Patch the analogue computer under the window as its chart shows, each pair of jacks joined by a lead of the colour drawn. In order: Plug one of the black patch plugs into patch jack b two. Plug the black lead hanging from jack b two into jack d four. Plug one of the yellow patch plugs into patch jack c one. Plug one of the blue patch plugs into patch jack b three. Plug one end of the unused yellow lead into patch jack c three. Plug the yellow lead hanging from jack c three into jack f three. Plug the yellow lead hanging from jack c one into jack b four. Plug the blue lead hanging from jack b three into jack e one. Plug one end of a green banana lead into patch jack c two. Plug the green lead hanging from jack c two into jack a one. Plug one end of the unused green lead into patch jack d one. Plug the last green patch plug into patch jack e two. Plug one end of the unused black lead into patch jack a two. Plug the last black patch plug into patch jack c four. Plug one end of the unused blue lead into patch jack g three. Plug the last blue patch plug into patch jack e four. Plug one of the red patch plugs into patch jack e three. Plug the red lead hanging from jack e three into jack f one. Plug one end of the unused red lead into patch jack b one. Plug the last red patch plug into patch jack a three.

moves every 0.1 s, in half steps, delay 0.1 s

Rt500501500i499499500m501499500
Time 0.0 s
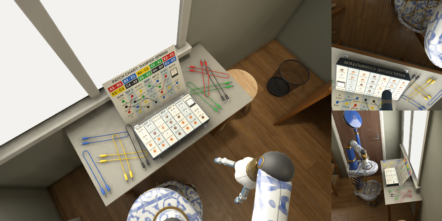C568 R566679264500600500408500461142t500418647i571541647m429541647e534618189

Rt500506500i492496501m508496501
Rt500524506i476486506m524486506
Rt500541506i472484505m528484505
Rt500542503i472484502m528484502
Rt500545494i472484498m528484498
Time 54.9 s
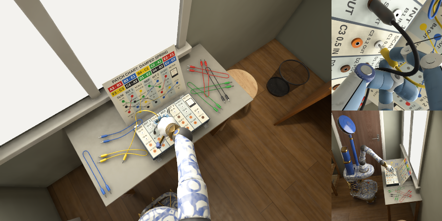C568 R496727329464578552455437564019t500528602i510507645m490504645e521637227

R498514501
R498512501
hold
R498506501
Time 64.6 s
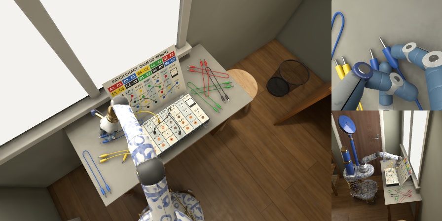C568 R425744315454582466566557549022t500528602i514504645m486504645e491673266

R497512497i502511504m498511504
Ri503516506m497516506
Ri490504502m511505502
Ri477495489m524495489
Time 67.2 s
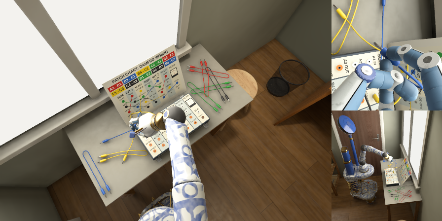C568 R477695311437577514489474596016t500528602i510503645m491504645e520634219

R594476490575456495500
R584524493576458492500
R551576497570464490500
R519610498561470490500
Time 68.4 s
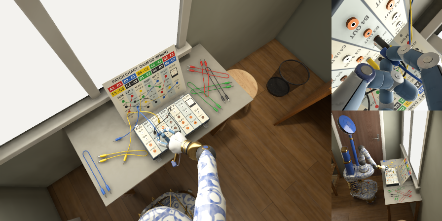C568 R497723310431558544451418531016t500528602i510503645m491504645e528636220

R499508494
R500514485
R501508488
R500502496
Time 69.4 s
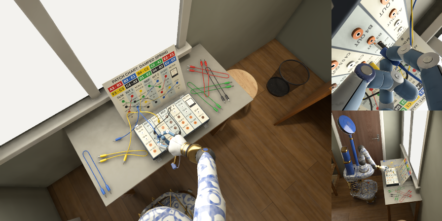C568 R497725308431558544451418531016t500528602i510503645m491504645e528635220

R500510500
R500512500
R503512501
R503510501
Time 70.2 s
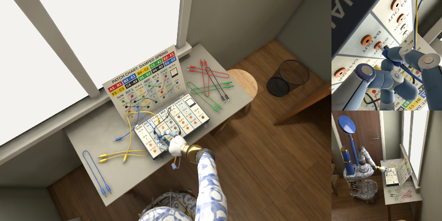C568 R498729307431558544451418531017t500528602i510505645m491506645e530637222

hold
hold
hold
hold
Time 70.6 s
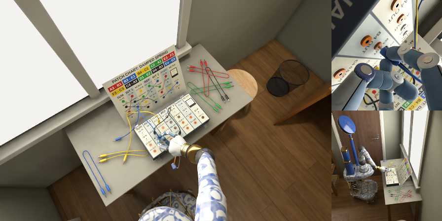C568 R498729308431558544451418531016t500528602i510503645m491504645e530637222

hold
Ri502503499m499502498
Ri512507499m489507499
Ri511507498m489507498
Ri511507499m488507499
Ri501502502m497502502
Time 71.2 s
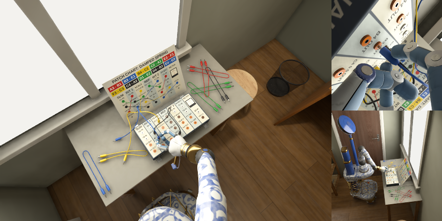C568 R498728308431558544451418531027t500528602i517508644m484508643e530636222

Ri496499503m502499503
Rm505498503
Ri495499501
Rm503499501
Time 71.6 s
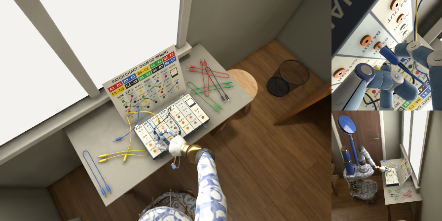C568 R498728308431558544451418531030t500528602i518509646m482510646e530636222

hold
hold
R498492501
R496484500
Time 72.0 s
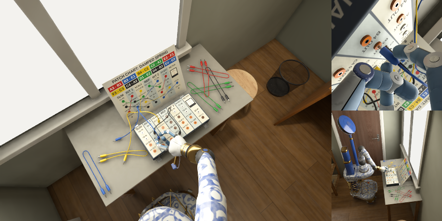C568 R498728308431558544451418531026t500528602i515509646m485509647e530636222

R496482500
R496482502
R498490501
hold
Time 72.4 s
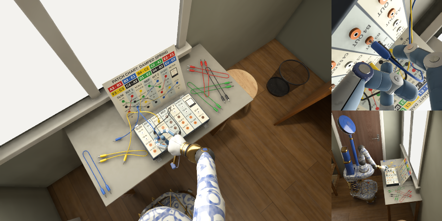C568 R497725308431558544451418531026t500528602i515509646m485509647e528635220

hold
Ri492495500m508495500
Ri482489490m519489490
Ri483490490
Ri485492489m515492488
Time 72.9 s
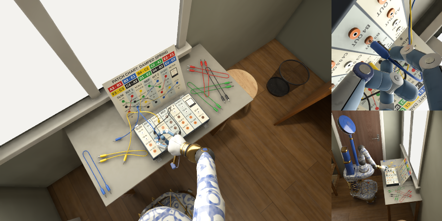C568 R497724308431558544451418531014t500528602i508503644m492503645e527635220

R500500500i478490482m521491483
Ri477491482m523491482
Ri479492484m523493484
Ri480494485
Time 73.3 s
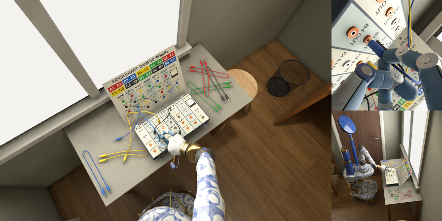C568 R496724308431557544452418531011t500528602i506500642m493500642e527635220

Rm522494485
hold
hold
R501510497
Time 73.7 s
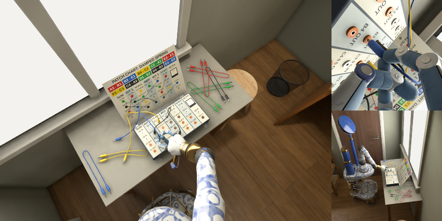C568 R496724308431557544452418531011t500528602i506500642m493500642e527635220

R501518497
R502524499
R500528500
R498530501
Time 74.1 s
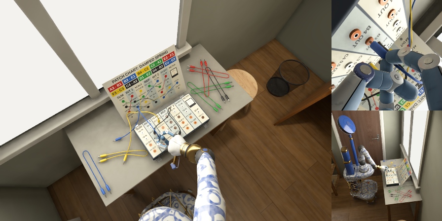C568 R497726308431557544452418530014t500528602i506506642m493505643e529636221

R498530501
R497524499
hold
hold
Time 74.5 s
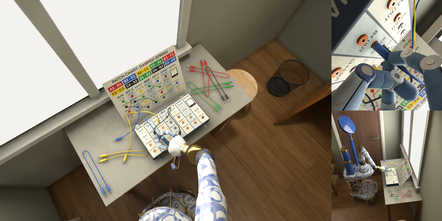C568 R497728308431557544452418530017t500528602i506508643m493508643e529636222

hold
Ri509505498m493504498
Ri511506498m489506498
Ri512505498m488505498
Ri513505499m486505498
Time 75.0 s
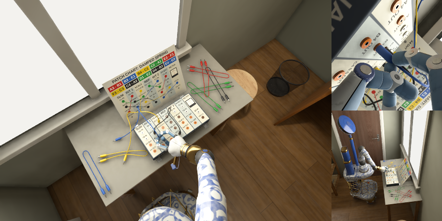C568 R497730308431557544452418531025t500528602i511512640m488512642e530637223

Ri503499503m496500502
Ri497495504m503496504
Ri493493503m508493503
Ri496495503m506495503
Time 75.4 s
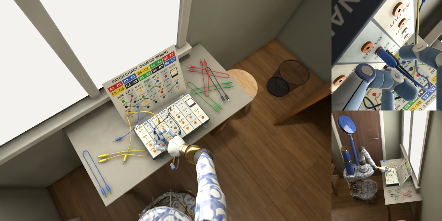C568 R496730308431558544451418531035t500528602i519514643m479514643e530637223

hold
Ri500499502
hold
hold
R514488492
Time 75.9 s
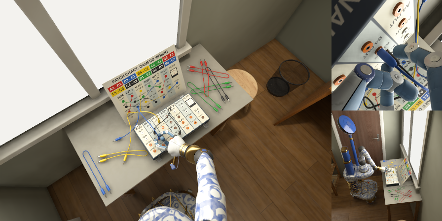C568 R497730308431558544451418531026t500528602i516509646m485509646e530637223

R529474482
R537452475
R535434475498500501500
R501434482490502502500
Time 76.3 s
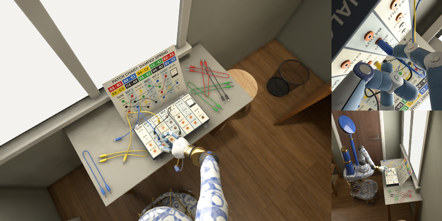C568 R502724304431558544451418531026t500528602i515509646m485509646e527635218

R461446491478506505500
R429470497455514512500
R414492499432524515500
R408506500419532515500
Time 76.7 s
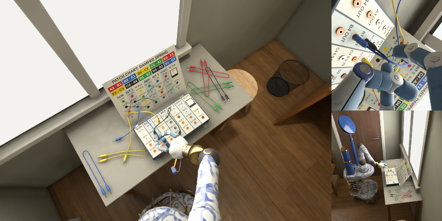C568 R493713301431564534460427555026t500528602i515509646m485509646e520633212

R407512498411536512500
R410514499407540507500
R408514500407542502500
R408514500409542497500
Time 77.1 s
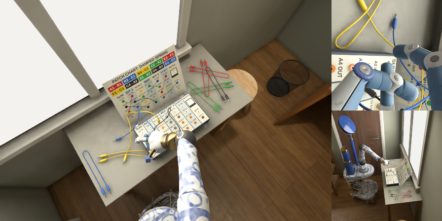C568 R475716300432573510482470594026t500528602i515509646m485509646e520635221

R410516499408544491500
R410516501409544484500
R410518501412542480500
R412530500414540475500
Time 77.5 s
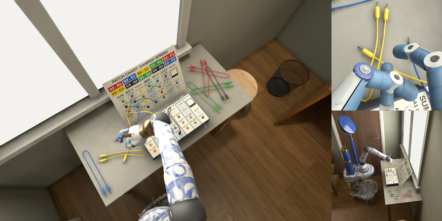C568 R452719299437573475518545587026t500528602i515509646m485509646e514646245

R420542499420538473500
R445560499439528477500
R470572496460518485500
R482560490481510493500
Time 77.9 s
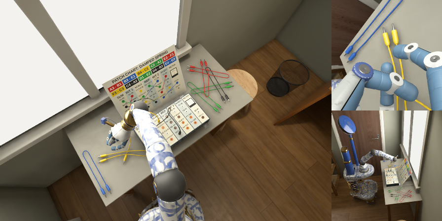C568 R438728298441566454545574550026t500528602i515509646m485509646e506657257

R483538488
R491518491500502500500
hold
hold
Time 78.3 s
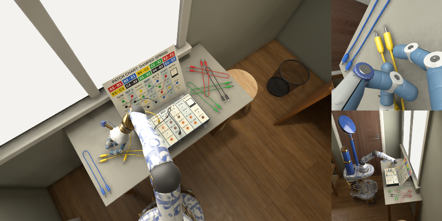C568 R435738296441564451549577541026t500528602i515509646m485509646e504661261

R500498500
R499498498500502496500
R496498491492508473500
R491498480484516446500
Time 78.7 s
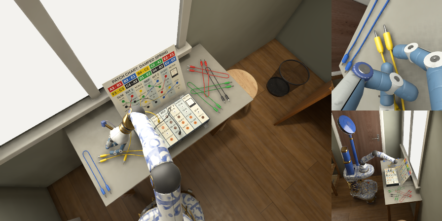C568 R435738296442565451550576541026t500528602i515509646m485509646e503661261

R485496476482524425500
R487496475485530417500
R488500477490526430500
R490506478495520450500
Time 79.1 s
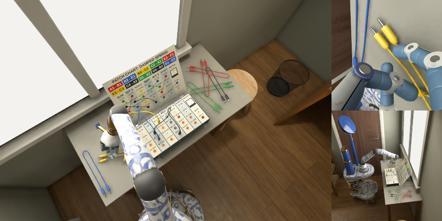C568 R433738290475583450590539518026t500528602i515509646m485509646e486660255

R493520485499510474500
R498528496500502491500
R497520512
R494506525
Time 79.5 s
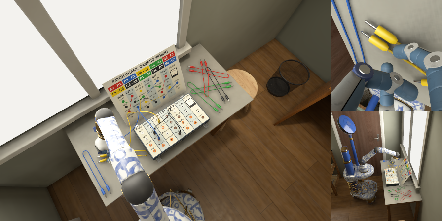C568 R432741288486585450597523511026t500528602i515509646m485509646e482661254

R492502530
R493500529
R496486520
R501474508502500504500
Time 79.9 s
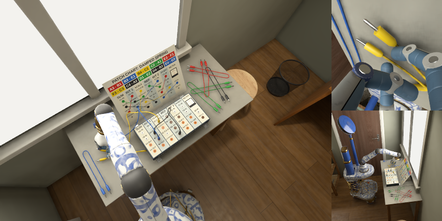C568 R431742294486585450597522512025t500528602i513508645m485509646e480667258

R508476503510506522500i501500501e542456486
R513484505522510543500
R519488507530514561500
R519496507534518570500
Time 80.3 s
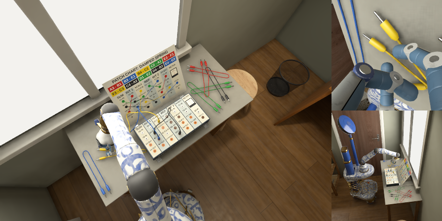C568 R432737296465585460590543510026t500528602i515509647m485509646e494654252

R522498510531518565500
R520500511526516554500
R512500508517510532500
hold
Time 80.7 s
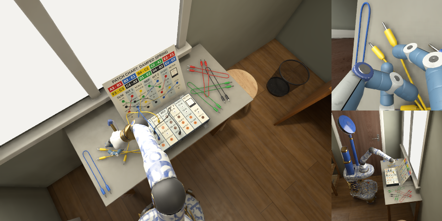C568 R435737298427567483565574513026t500528602i515508647m485509646e509648248

R500500500
hold
hold
hold
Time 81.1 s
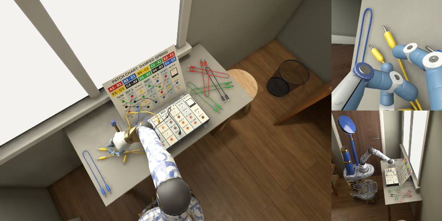C568 R435737299426566484564575514026t500528602i515508647m485509646e509648248

hold
hold
hold
R486504498500504500500
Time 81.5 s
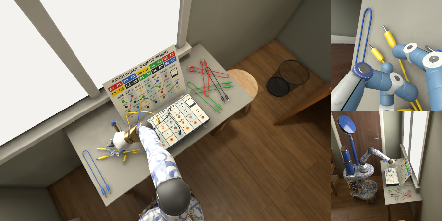C568 R435737299426566484564575514026t500528602i515508647m485509646e509648248

R471506498500508500500
R466508498500510500500
R468510497500512500500
R475518498500512500500
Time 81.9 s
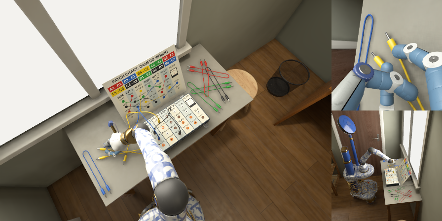C568 R429738298425565489565576510026t500528602i515508647m485509646e506648248

R485528500500510500500
R493532499501506502500
R497528499
R500518500m500501501
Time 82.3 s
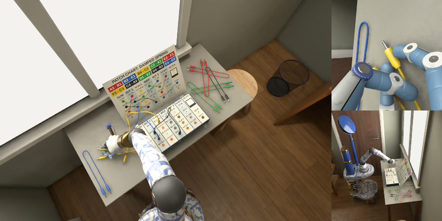C568 R426744298424565493565576506024t500528602i515506646m486506645e506650250

Ri501507501m499506503
Ri501513503m498512505
R497508499499500498500i502519504m497519506
Ri502523504m496524505
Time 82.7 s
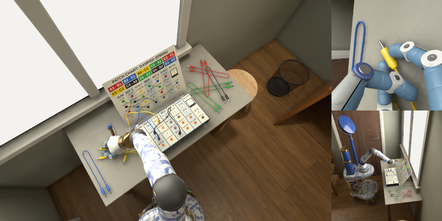C568 R426744298424565493564576506022t500528602i514503645m486503645e506650250

Ri503527504m494528504
Ri503527503m492530503
hold
Ri482489490m519488487
